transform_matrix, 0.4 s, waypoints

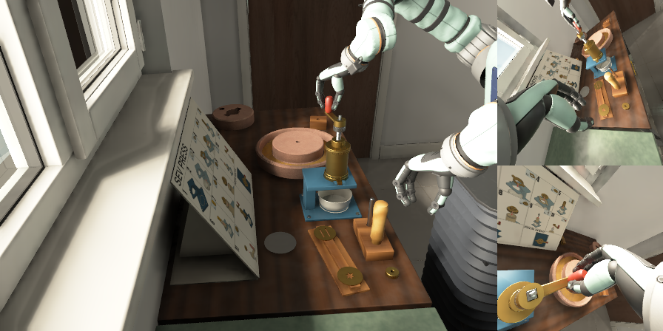R 539 -67 265, 1 1 -100, 72 -70 0, 14, tips 12 24 104, 18 51 106, 3 51 106. L 467 331 252, 0 0 -100, -58 82 0, 25, tips 13 -20 104, 18 -58 105, 3 -58 105. Base. Camera 745 856 661, 0 -86 -52, -100 3 -5
right matrix: 0.699 0.715 0.010 0.539 0.715 -0.699 0.014 -0.067 0.017 -0.003 -1.000 0.265; gripper: 0.014; thumb: 0.012 0.024 0.104; index: 0.018 0.051 0.106; middle: 0.003 0.051 0.106
left matrix: -0.816 -0.578 -0.001 0.467 -0.578 0.816 0.000 0.331 0.001 0.001 -1.000 0.252; gripper: 0.025; thumb: 0.013 -0.020 0.104; index: 0.018 -0.058 0.105; middle: 0.003 -0.058 0.105
base: 0.000 0.000 0.000

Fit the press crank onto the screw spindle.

right matrix: 0.698 0.716 0.005 0.539 0.716 -0.698 0.008 -0.067 0.009 -0.002 -1.000 0.266; gripper: 0.021; thumb: 0.012 0.021 0.105; index: 0.018 0.055 0.106; middle: 0.003 0.054 0.106
left matrix: -0.817 -0.577 -0.003 0.467 -0.577 0.817 -0.008 0.331 0.007 -0.004 -1.000 0.252; thumb: 0.013 -0.021 0.104; index: 0.018 -0.058 0.106
base: -0.001 0.000 0.000
